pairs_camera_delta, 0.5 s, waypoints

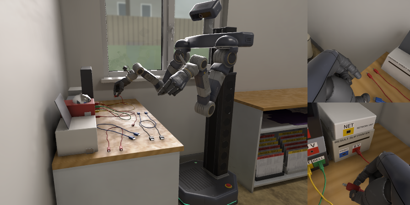R -262 -54 1483, -25 95 -18, -84 -11 54, 1, tips 16 35 125, 16 58 126, 6 45 63, -10 43 56, -22 42 51. L 34 -49 972, -71 63 31, 22 -22 95, 18, tips 15 -24 124, 15 -71 125, 6 -43 74, -10 -40 66, -21 -39 60. Base. Camera 1175, 0 -97 -23

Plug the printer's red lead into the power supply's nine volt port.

R: position x=-40 y=+2 z=-51 rotation rx=+0.4 ry=+27.4 rz=+6.5 grip=-1 thumb thumb_x=+2 thumb_y=+11 thumb_z=-4 index index_x=+2 index_y=-12 index_z=-4 middle middle_x=+0 middle_y=+0 middle_z=+0 ring ring_x=+0 ring_y=-1 ring_z=+1 little little_x=+1 little_y=-1 little_z=+1 | L: position x=+0 y=+0 z=+1 rotation rx=+0.2 ry=-0.5 rz=+0.0 grip=+1 thumb thumb_x=+0 thumb_y=+0 thumb_z=+0 index index_x=+0 index_y=+0 index_z=+0 middle middle_x=+0 middle_y=+0 middle_z=+0 ring ring_x=+0 ring_y=+0 ring_z=-1 little little_x=+0 little_y=+0 little_z=+0 | base forward=+0 left=+0 turn_left=+0.0
